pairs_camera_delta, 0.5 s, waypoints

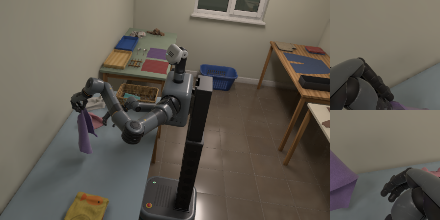R -384 97 1841, -26 93 -28, -96 -22 17, 52, tips 17 12 124, 27 81 125, 6 81 124, -16 81 121. L -484 -15 1542, -7 71 70, 100 10 0, 0, tips 13 -35 123, 24 -49 125, 6 -50 125, -13 -47 121. Base. Camera 2098, 9 -82 -57

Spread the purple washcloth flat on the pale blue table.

R: position x=-12 y=-15 z=-3 rotation rx=-3.9 ry=+7.0 rz=+6.7 grip=+1 thumb thumb_x=-1 thumb_y=+0 thumb_z=+0 index index_x=+0 index_y=+0 index_z=+0 middle middle_x=+0 middle_y=+0 middle_z=+0 ring ring_x=+0 ring_y=+0 ring_z=+0 | L: position x=-4 y=-11 z=+12 rotation rx=+1.2 ry=-12.4 rz=-8.3 grip=+1 thumb thumb_x=+7 thumb_y=-31 thumb_z=-14 index index_x=-2 index_y=+18 index_z=-9 middle middle_x=+0 middle_y=+9 middle_z=-5 ring ring_x=-1 ring_y=+0 ring_z=+0 | base forward=+0 left=+0 turn_left=+0.0
